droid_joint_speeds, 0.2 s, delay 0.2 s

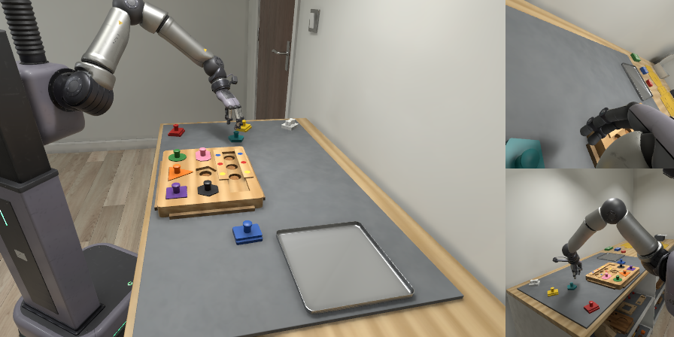R joints 143 0 -42 105 -20 -45 99, 360 -464 883, -1 -1 -100, -50 -86 1, 41, tips 12 13 104, 20 66 105, 5 66 105, -9 34 55. Torso joints 641. Base. Camera -524 -895 1250, 81 32 -48, 39 -92 3

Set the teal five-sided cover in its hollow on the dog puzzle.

[-0.08, 0.01, 0.03, -0.05, 0.02, 0.02, 0.01, 0.49, 0.000, 0.000, 0.000, 0.000, 0.000, 0.000, 0.000, 0.000, 0.000, 0.000, 0.000, 0.000, 0.000, 0.000, 0.000, 0.00]
